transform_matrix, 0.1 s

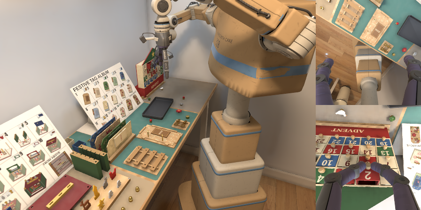R 333 -532 217, 42 -27 -87, 56 83 1, 7, tips 0 -12 146, 0 12 147. L 347 -11 380, 0 0 -100, 0 -100 0, 126, tips 0 75 146, 0 -74 147. Base. Camera 473 807 679, -10 -86 -49, -99 14 -5
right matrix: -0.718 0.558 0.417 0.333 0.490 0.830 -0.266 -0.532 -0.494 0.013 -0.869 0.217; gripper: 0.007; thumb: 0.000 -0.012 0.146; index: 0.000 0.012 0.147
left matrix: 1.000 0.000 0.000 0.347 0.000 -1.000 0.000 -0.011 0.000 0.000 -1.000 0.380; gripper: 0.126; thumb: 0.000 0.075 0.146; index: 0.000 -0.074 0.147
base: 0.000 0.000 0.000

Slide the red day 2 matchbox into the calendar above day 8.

right matrix: -0.718 0.557 0.418 0.350 0.489 0.830 -0.266 -0.543 -0.496 0.013 -0.868 0.217; gripper: 0.000; thumb: 0.000 -0.009 0.145; index: 0.000 0.008 0.146
left matrix: 1.000 0.000 0.000 0.348 0.000 -1.000 -0.001 -0.011 0.000 0.001 -1.000 0.380
